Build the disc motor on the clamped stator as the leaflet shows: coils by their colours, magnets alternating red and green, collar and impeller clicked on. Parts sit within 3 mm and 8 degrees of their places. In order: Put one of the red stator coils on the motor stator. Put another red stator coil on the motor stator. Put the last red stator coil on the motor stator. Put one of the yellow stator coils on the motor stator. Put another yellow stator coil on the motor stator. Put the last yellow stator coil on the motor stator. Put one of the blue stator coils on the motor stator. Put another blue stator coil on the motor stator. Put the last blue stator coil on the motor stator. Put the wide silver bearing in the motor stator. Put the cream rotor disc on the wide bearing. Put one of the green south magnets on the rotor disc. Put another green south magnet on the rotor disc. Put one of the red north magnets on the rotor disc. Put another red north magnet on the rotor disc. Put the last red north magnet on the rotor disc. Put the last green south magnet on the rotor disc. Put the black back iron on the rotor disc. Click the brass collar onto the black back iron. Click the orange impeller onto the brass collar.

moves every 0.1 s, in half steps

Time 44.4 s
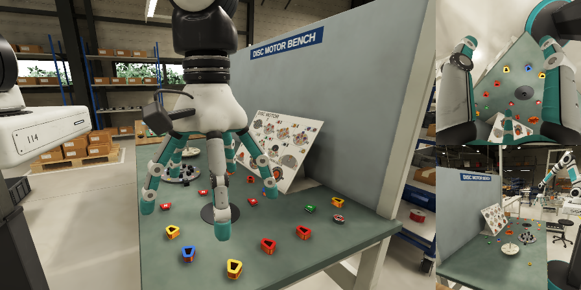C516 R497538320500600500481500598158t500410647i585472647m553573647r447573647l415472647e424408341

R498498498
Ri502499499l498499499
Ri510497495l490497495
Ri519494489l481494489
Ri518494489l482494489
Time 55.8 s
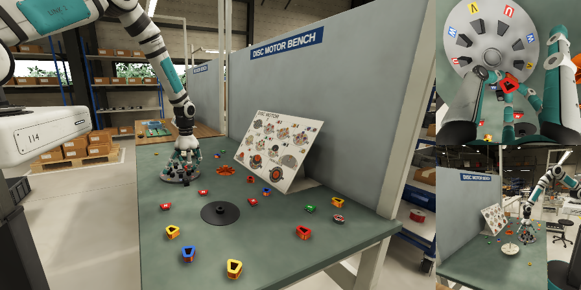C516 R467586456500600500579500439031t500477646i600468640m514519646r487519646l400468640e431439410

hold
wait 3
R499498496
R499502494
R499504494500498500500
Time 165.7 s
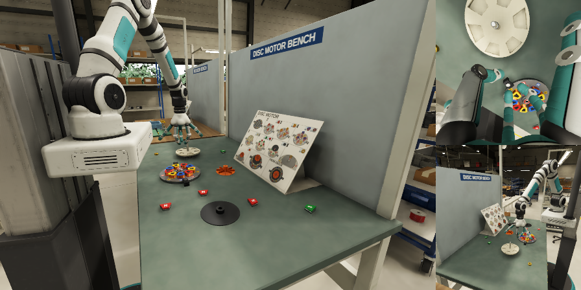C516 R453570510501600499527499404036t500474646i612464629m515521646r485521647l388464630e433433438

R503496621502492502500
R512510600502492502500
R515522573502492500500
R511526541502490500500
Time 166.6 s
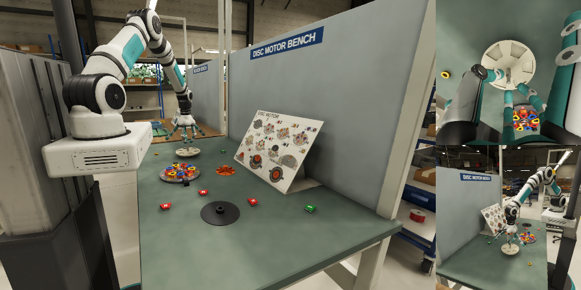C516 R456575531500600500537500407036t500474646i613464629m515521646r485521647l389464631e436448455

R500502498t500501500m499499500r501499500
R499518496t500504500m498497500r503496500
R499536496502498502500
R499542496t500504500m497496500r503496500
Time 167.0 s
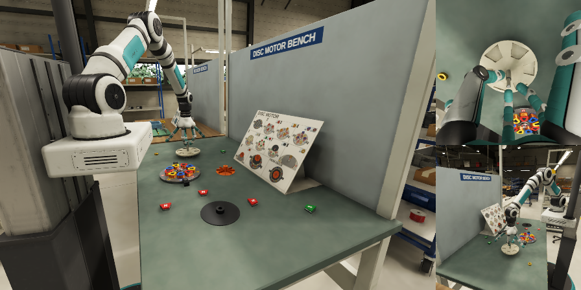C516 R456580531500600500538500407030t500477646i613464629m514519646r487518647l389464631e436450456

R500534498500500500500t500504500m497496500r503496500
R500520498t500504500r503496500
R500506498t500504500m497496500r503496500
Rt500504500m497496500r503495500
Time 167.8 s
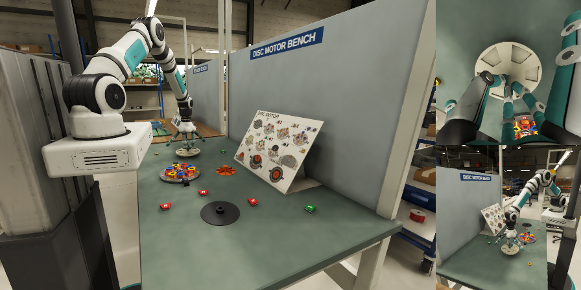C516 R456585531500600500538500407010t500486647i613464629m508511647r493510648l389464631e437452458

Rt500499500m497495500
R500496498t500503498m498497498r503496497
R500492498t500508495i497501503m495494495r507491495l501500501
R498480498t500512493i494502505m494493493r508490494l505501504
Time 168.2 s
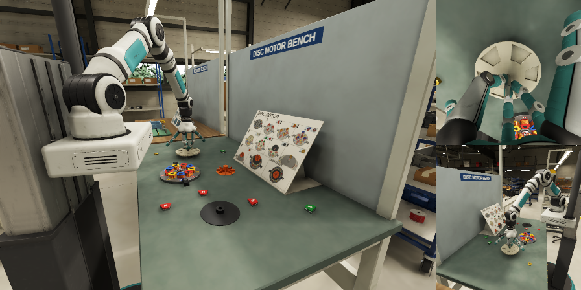C516 R456585531500600500538500407008t500487647i612464630m507509647r493509647l389464631e437452458

R498466498t500513493m494492494l507502506
R500456498t500514492i494502505m493492493r507490493l507502506
R499454496t500514492i494502505m492490493r508489493l506502505
R499464484t500515491i494502504m492490492r508488492l505502504
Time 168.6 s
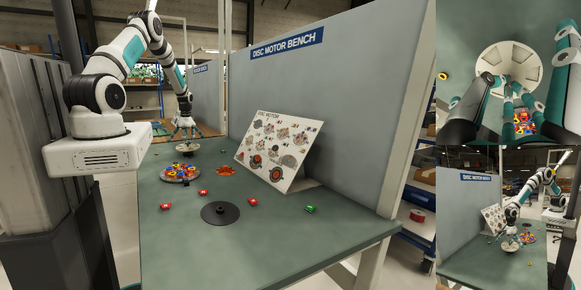C516 R456577531500600500538500407006t500488646i605466636m507509646r494508647l396466637e436448455

R498476468i494502504
R497486440i493502504
R496490411i493502504
R494492385i493502504l501500501
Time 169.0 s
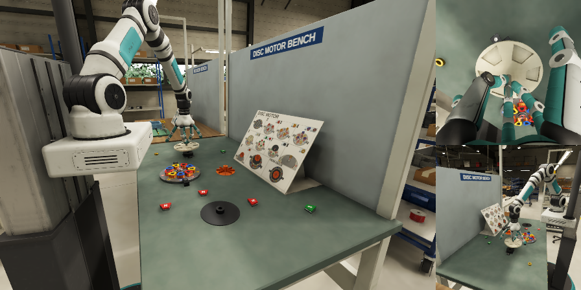C516 R456574519500600501538501407006t500488646i597469641m507509646r494508647l400467640e435440447

R494494373
R495496369i495501503
R497498369
R501500370i496501502r507487491
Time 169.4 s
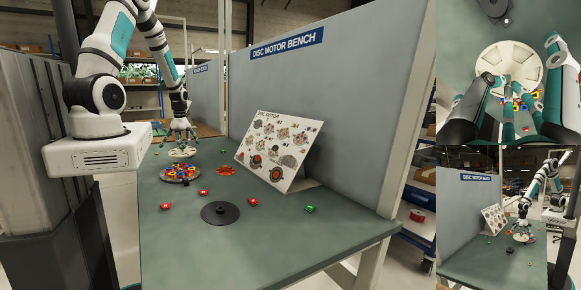C516 R455573491500600501538501407006t500488646i591470644m507509646r494508647l401467640e434429431

R504504375
R508508395
R508510417
R507512446498500498500
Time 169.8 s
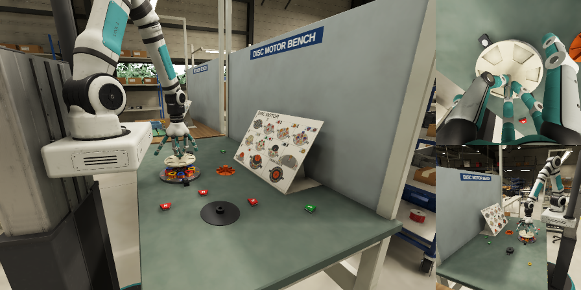C516 R456575467500600501538501407006t500488646i589471645m507509646r494508647l401467640e434425421

R503510471
R502506487
hold
hold
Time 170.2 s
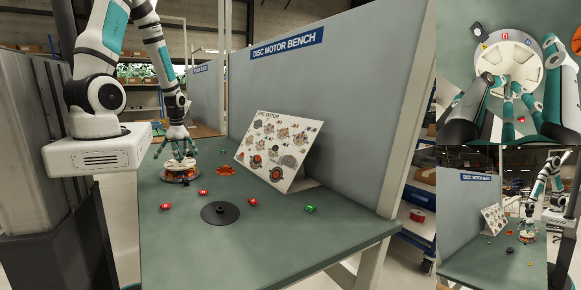C516 R457577464500600500538500407006t500488646i589471645m506509646r494508647l401467640e434425421

hold
R499498496500498502500
R499504494501494504500
R499506494499492504500
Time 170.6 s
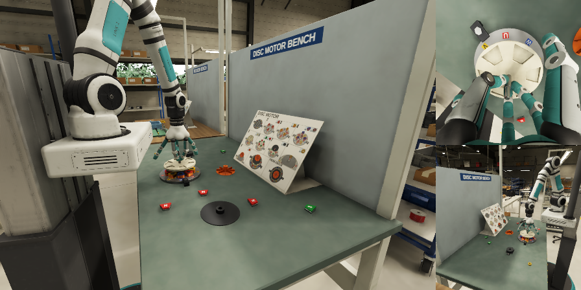C516 R456578463499600500540501408006t500488646i589471645m506509646r494508647l401467640e435425421

R499506496498494502500
R500508498
R499508496
R500506498
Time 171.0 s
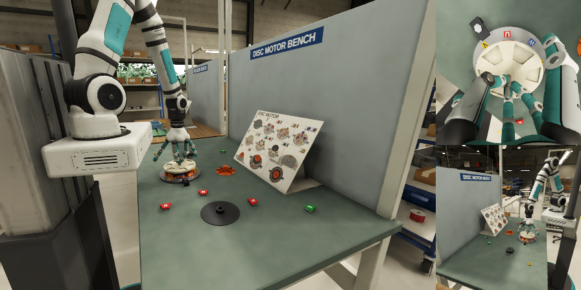C516 R456580463498600499542500409006t500488646i589471645m506509646r494508647l401467640e436426423

R500506498
R498506498
R497508496
R499506496
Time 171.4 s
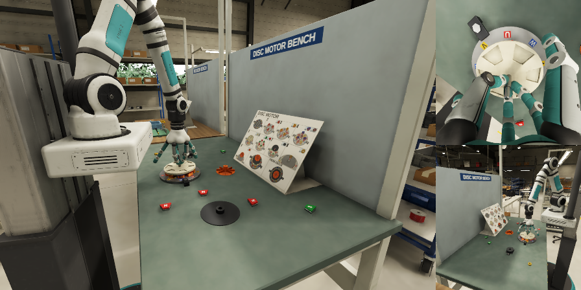C516 R456582463498600499542500409006t500488646i589471645m507509646r494508647l401467640e437427425

hold
R500498498
hold
hold
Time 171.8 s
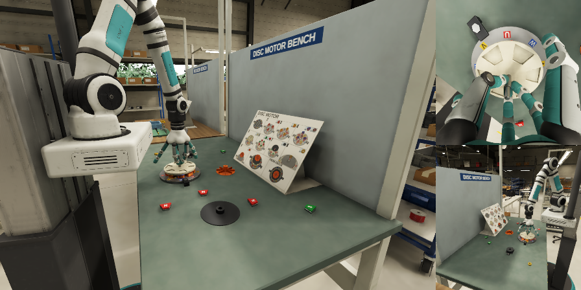C516 R456582463498600499542500409006t500488646i589471645m507509646r494508647l401467640e437427425

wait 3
Rt500508496m496495497r504494497
R499496496t500501500m500499500r500499500
Rt500499500m500501500r500501500
Rm500500499r500500499
Rt500500499m500501499r500500499
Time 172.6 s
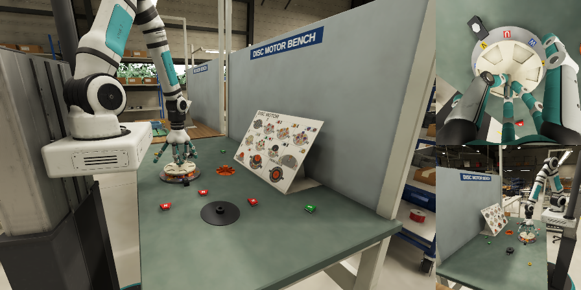C516 R456582463498600499542500409010t500486647i589471645m508510647r493509647l401467640e437427425

Rt500499499m501501499r499501499
Rt500495499i502500499m503504499r497504499l499500499
R498496498t500491500i512496493m506508500r494509500l493498495
R500484498t500489500i513496492m507510501r493511500l490497492
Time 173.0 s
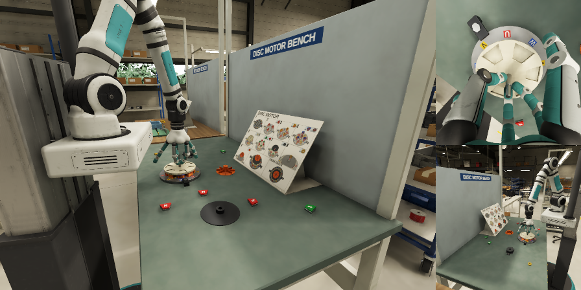C516 R456582463498600499542500409018t500481646i592470644m510513645r491512646l399467639e437427425

R500470498t500489500i513496492m507510501r492511500
R500452498t500492500i511497493m505508500r494509500l493498494
R504438497500502500500i508497494m503505500l493498494
R522436488500510500500i508497494
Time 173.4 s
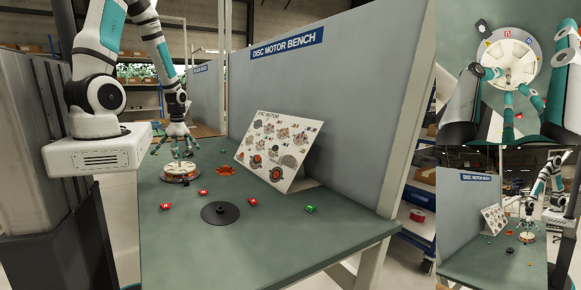C516 R457572463498600499542500409043t500470646i607465634m517523646r483524646l390464632e432423416

R546440475500520500500l497499497
R577444462500534500500
R599450450500542500500
R609460440500542498500i501500499l498499498
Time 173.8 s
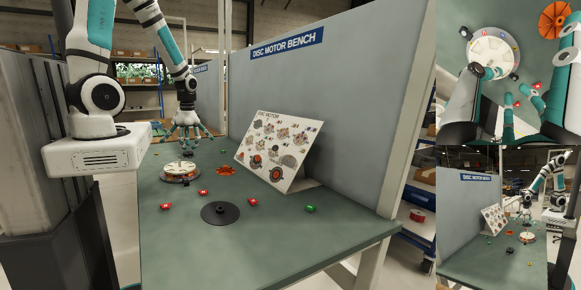C516 R472560455497600501520501402045t500469646i612463630m517524646r482525646l389464631e430420404

R614470435498540498500
R614480431498534498500
R615490429498526498500l499500499
R615500427497520496500
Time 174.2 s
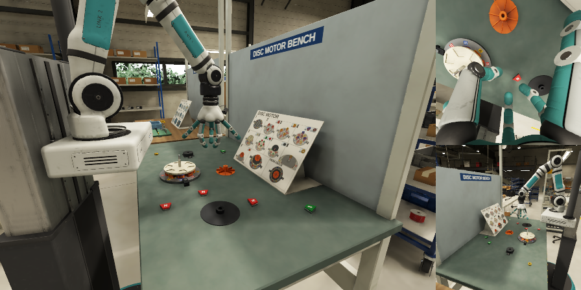C516 R497555441498600501494501400045t500469646i613463629m517524646r482525646l387463629e437421402

R613508425497516496500
R611516425500512498500
R611524425500510498500
R611534425497508496500
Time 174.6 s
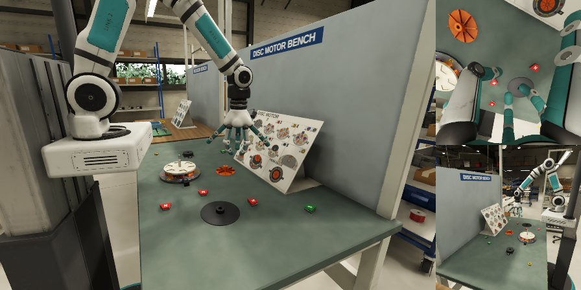C516 R521558425498600501484501401045t500469646i613463629m517524646r482525646l387463629e452425401

R609540428497508496500
R606546432500508498500
R606550432500508498500
R604554433499508496500
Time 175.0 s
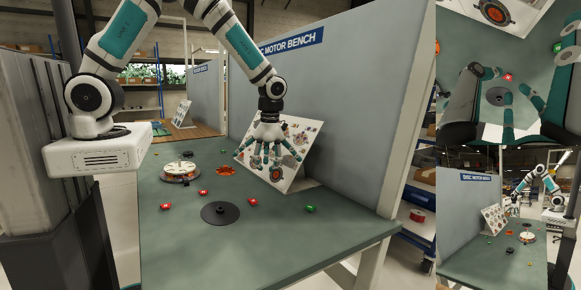C516 R545568410498600501478501403045t500469646i613463629m517524646r482525646l387463629e472436398

R602558435499510496500
R597562440498514498500
R592564445498516498500
R575560456499518496500
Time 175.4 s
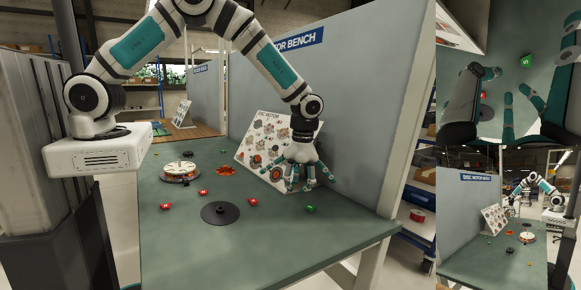C516 R567580396499600500468500405045t500469646i613463629m517524646r482525646l387463629e489452393

R553554466499518496500
R531542480500518498500
R515528491500514498500
R504514497500508498500
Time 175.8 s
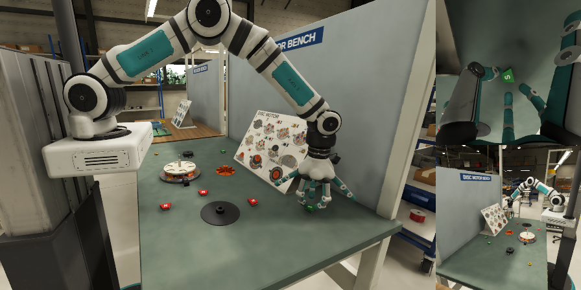C516 R575590391499600500456500410045t500469646i613463629m517524646r482525646l387463629e496462391

hold
hold
R500498500
hold
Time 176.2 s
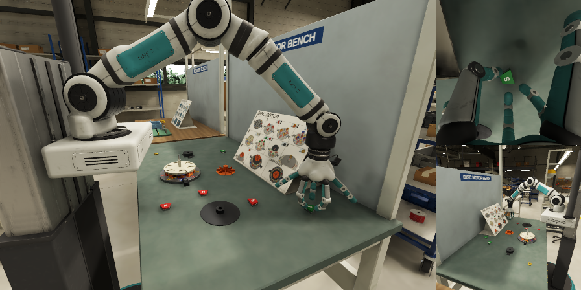C516 R575590391500600500455500411045t500469646i613463629m517524646r482525646l387463629e496463391

R498500500t500501500m500499500r500499500
R498514500t500505500m498496500r502496500
R498528500t500508500m495494500r504493500
R498524500t500510500m494492500r506492500
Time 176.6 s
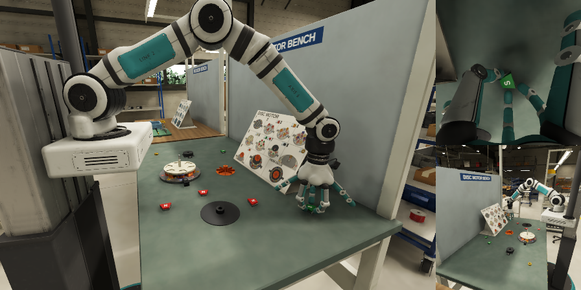C516 R575595392500600500455500411034t500475646i613463629m515520646r485521647l387463629e497465391

R498510500t500501500m499499500r501499500l501500501
R500500498500500498500t500505498i497501503m497496498r503496498l503501503
R498498498t500502500i501500500m499498500r501498500l501500500
Rt500504501m498497501r502497501
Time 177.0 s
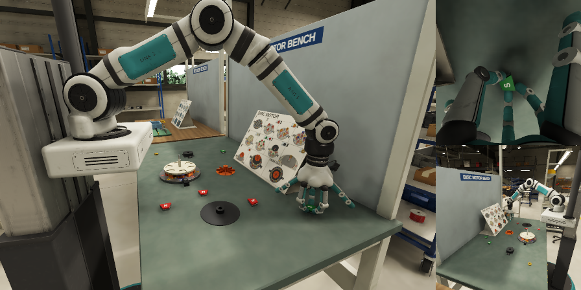C516 R575595392500600500455500411027t500479646i613463629m513517646r487518646l389464631e498466391

Rt500499500i501500499m500501500r500501500
Rt500502498i499500501m498498498r502498498l498499498
Rt500506496i496501503m497496496r504495496l501500500
R500496498t500507496i494502505m496495497l504501503
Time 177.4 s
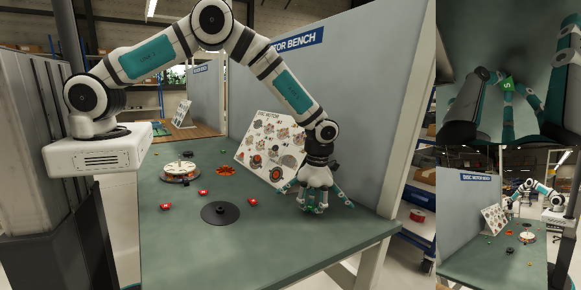C516 R575595392500600500455500411025t500480645i609465632m512516645r487517646l393465635e498466391

R500490498t500507497i494502505r504495497l505502504
R498480500i494502505l504501503
R496472501i494502505r504494497l502501501
R490466502500494500500i494502504
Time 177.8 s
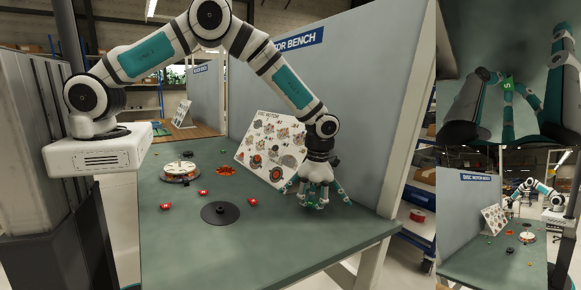C516 R575591392500600500455500410024t500481645i603467638m512516645r487517646l402468641e496463391

R477464506500486500500i495502503l499500499
R450462515500482500500
R423462526500480500500i495501503
R402466534500480500500i494502503m496497498l496499497
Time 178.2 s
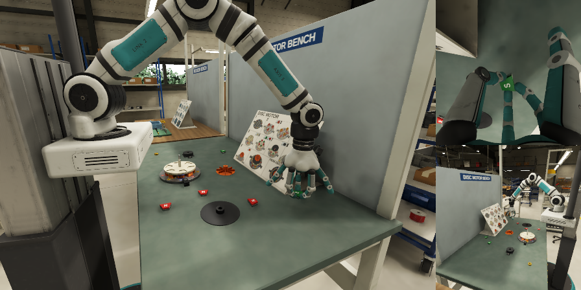C516 R562583396501600500468500405024t500481645i597469642m512516645r487517646l405469643e489452393

R389468540500482502500
R383472541500484502500
R381476541500484502500i496501502r505495497
R380478544500484502500
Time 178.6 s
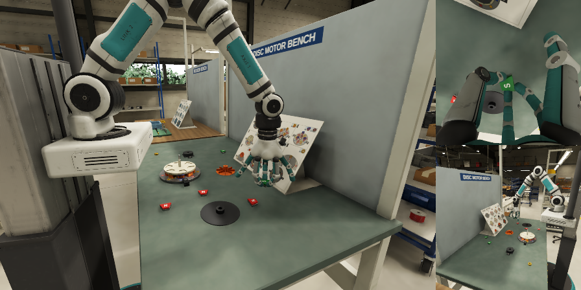C516 R537578406501600500481500402024t500481645i591470644m511516645r487517646l405469643e474438397

R380478544500486502500
R380480546500486502500
R381482550500484502500
R384486555500482502500
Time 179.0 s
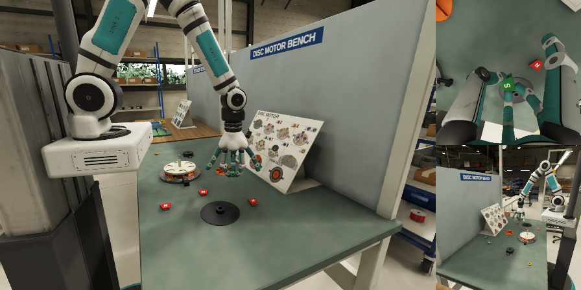C516 R511574417501600499493499400024t500481645i589471645m511516645r487517646l405469643e458428401

R387490561502480502500
R392494568502478502500
R398496577500476502500
R408502588500472502500
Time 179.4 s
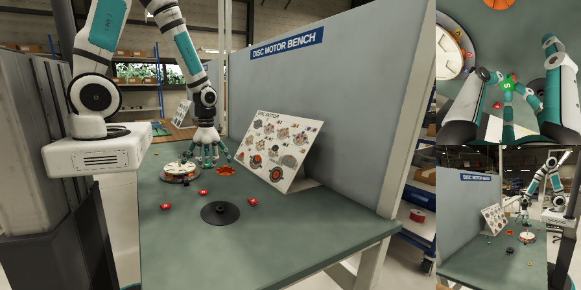C516 R488573433501600499510499401024t500481645i589471645m511516645r487517646l405469643e444423405

R418508596502470502500
R428514600502472502500
R440518598502476502500
R454524583502484502500
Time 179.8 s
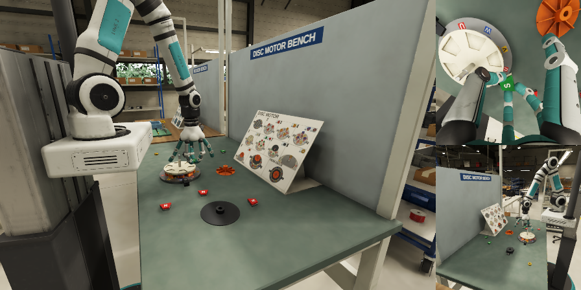C516 R473577454501600499530499405024t500481645i589471645m511516645r487517646l405469643e441424415

R467530565502496502500
R482528538502506502500
R493520518502510502500
R499510504
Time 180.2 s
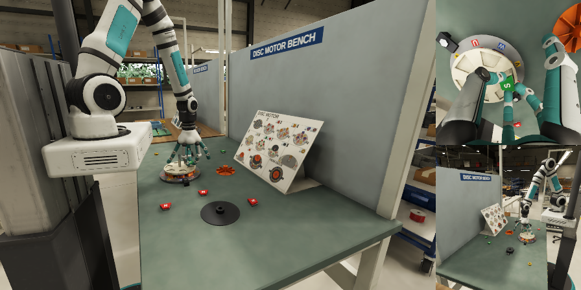C516 R470582462500600500526500404024t500481645i589471645m511516645r487517646l405469643e443428424

hold
hold
hold
R500500500
R502504500500502500500
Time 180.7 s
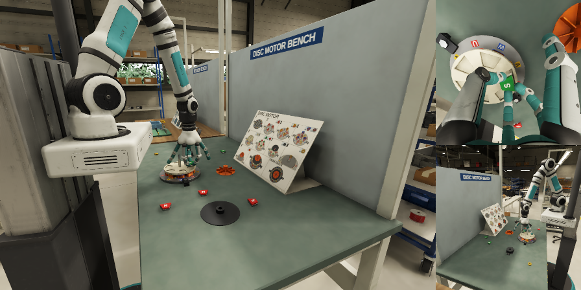C516 R470583462500600500526500404024t500481645i589471645m511516645r487517646l405469643e443429425

R502508500
R500510500
R500510498
R500508498
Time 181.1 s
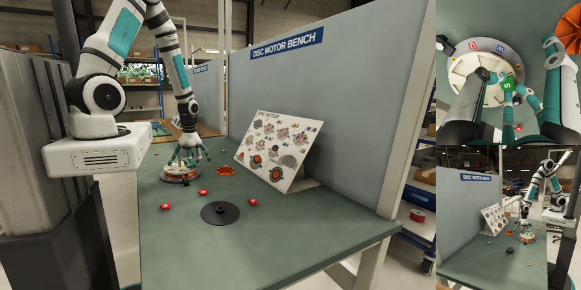C516 R470585462500600500525500403024t500481645i589471645m511516645r487517646l405469643e445430427

R500506498
Rm496497498r506494496
hold
hold
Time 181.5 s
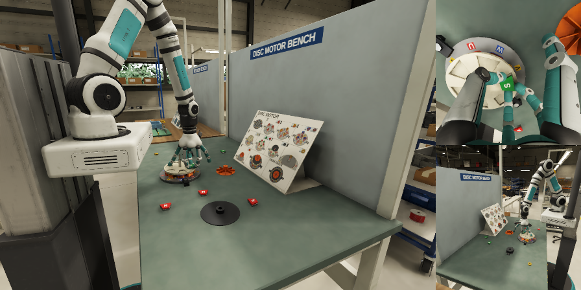C516 R470586462500600500525500403024t500481645i589471645m511516645r487517646l405469643e446431428

hold
Rt500504498m497498498r504495497l496498497
R497496496t500502499m499499499r502498499l498499499
Rt500499500m500501500r500501500l499500500
hold
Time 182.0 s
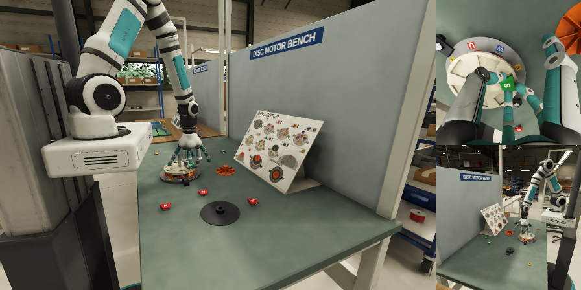C516 R470586462500600500525500403026t500480646i589471645m512517645r487518646l405469643e445430427

Rt500499500m500501500r499501500
Rm501501500
Rt500496500i507498497m503503500r498503500l494498496
R500496498t500492501i513496492m505506501r496506501l488496491
